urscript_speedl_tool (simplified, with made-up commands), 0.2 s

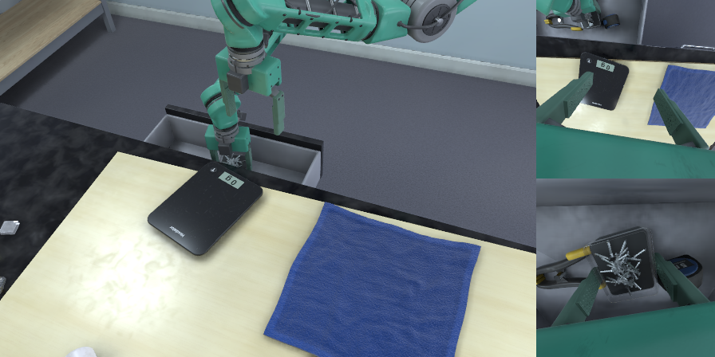R -163 942 893, 0 100 1, 99 0 -17, 84. L -68 592 693, 0 100 0, 84 0 -55, 104. Base. Camera 993, -5 74 67, 100 7 0

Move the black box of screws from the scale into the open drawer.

right: speedl(in_tool([-0.001, 0.001, 0.034, 0.00, 0.00, 0.00]), a=5)
right: rq_move(69)
left: speedl(in_tool([0.000, 0.000, 0.000, 0.00, 0.00, 0.00]), a=5)
left: rq_move(0)
set_base([0.000, 0.000, 0.00])
